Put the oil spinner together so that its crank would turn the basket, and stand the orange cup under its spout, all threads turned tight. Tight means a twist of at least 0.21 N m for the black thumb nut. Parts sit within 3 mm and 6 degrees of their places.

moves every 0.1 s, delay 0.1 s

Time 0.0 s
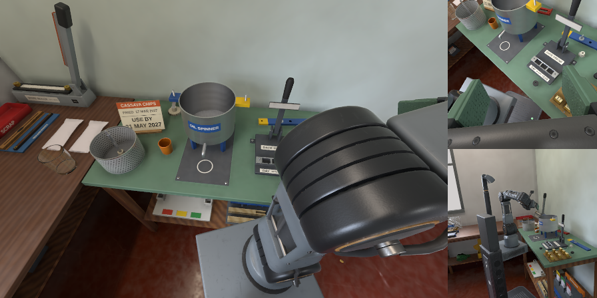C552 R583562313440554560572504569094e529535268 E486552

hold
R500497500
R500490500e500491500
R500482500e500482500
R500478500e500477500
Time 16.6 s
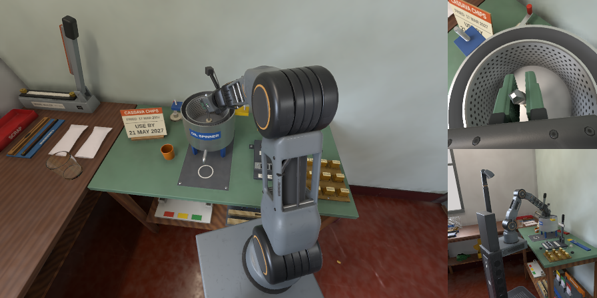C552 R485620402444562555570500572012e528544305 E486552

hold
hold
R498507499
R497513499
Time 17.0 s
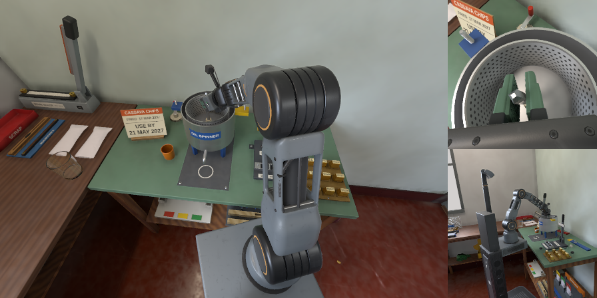C552 R485619402443562554570501572012e528543304 E486552

R497517499
R497519499497500502500
R498522498
R498526498
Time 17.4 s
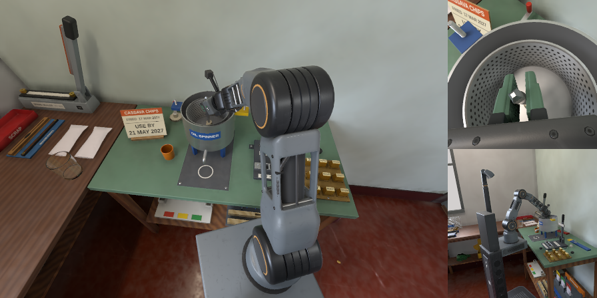C552 R485624402444562555570500572012e528545307 E486552

R497524497
R496529498
R496530498
hold
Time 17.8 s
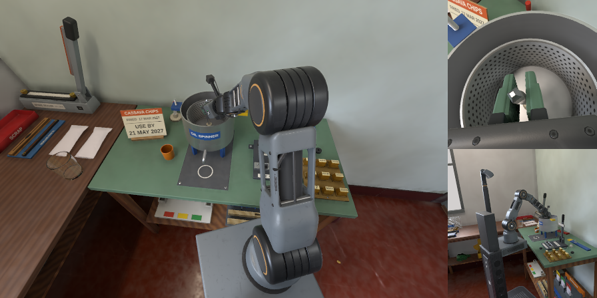C552 R485628403443560556570499571012e527546310 E486552

hold
hold
R495514498
R495509498
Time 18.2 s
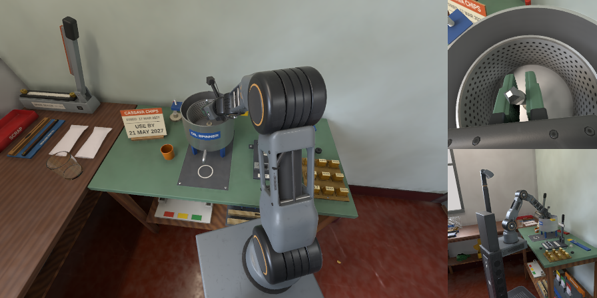C552 R485629403443560556570500571012e527547311 E486552

R495502498
R496494498
R496487497
R496480497
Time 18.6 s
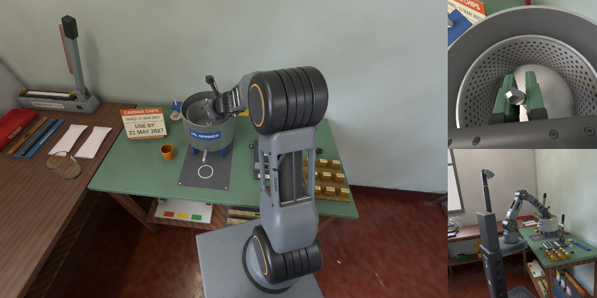C552 R485628402444562555570500571012e527546308 E486552

R497481497
R497485497
R497490497
hold
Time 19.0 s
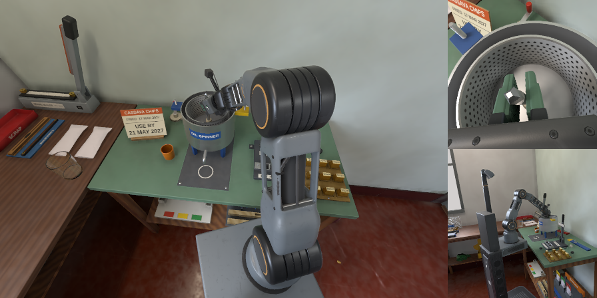C552 R485622402444562555570500572012e528544306 E486552

hold
hold
R500503500
R501508502500500501500
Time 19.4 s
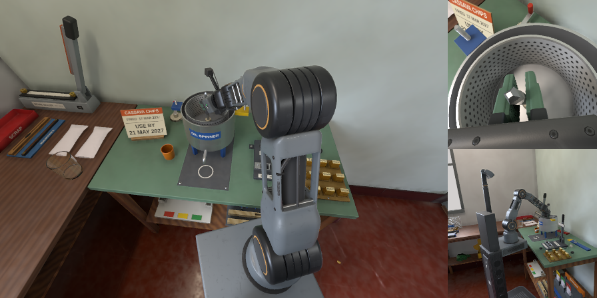C552 R485621402444562554570501572012e528544306 E486552

R502516502
R500520500
R499517499
R499511499
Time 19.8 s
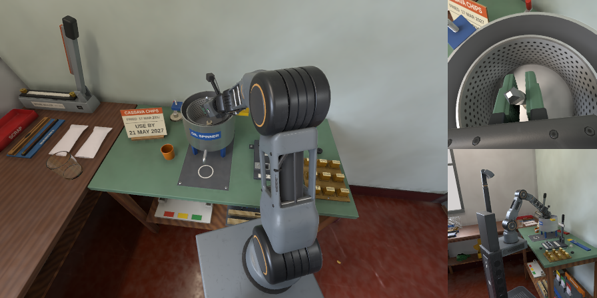C552 R485627402444562555570500571012e528546308 E486552

R499506500
hold
R499502499
hold
hold
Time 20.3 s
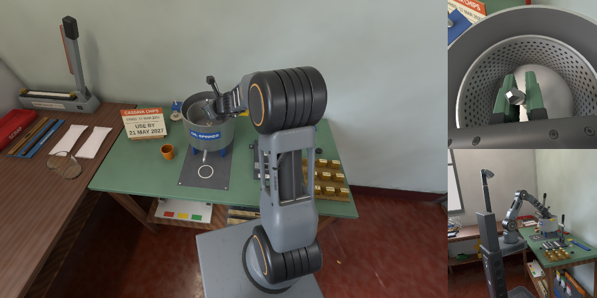C552 R485629403443561555570500572012e527546310 E486552

R499503500499500501517
hold
hold
hold
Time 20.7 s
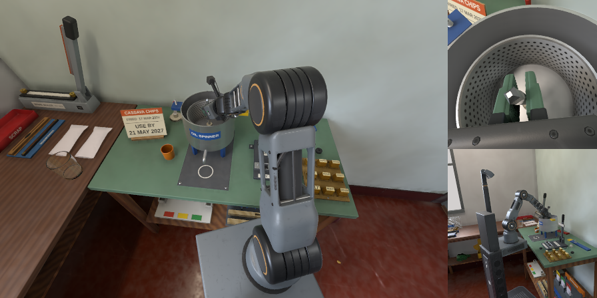C552 R485629403443561555570501571012e527547310 E486552

hold
R500499500
hold
hold
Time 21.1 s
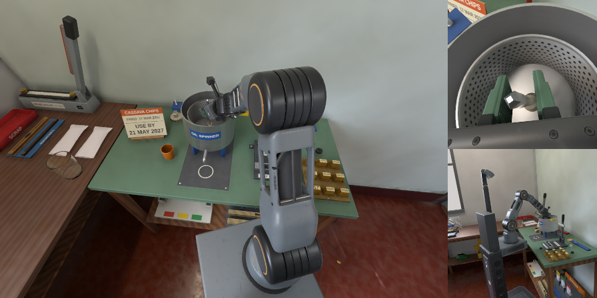C552 R485630402443561555570502571029e527547310 E486552

hold
R502495499
R503490497
R504487496
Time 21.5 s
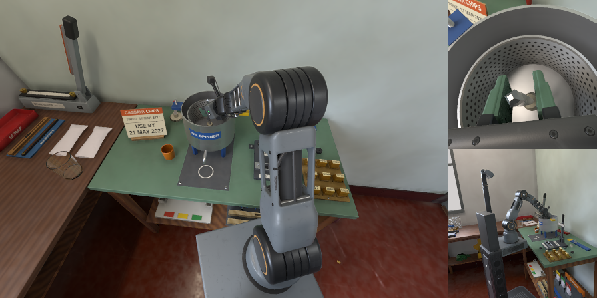C552 R486628402443561555570502571029e528546310 E486552

R504486496
R505483495
R506480494
R507478495
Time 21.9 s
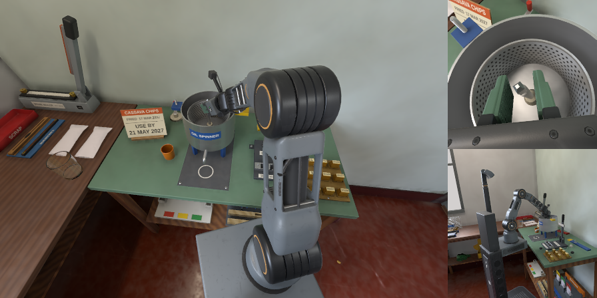C552 R488622400443561555570502571029e529544305 E486552

R506476496
R504472497501500500500
R501469499
R496467503
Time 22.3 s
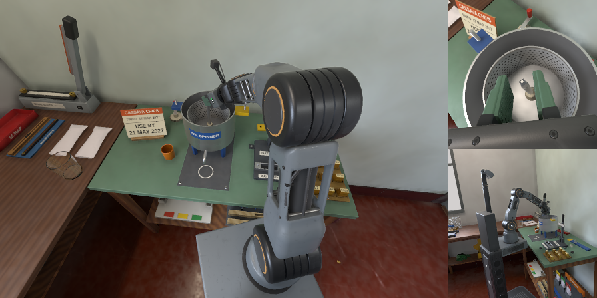C552 R490611398443561555570501571029e531540298 E486552

R492468507
R492475507499500500500
R494484505
R497492503
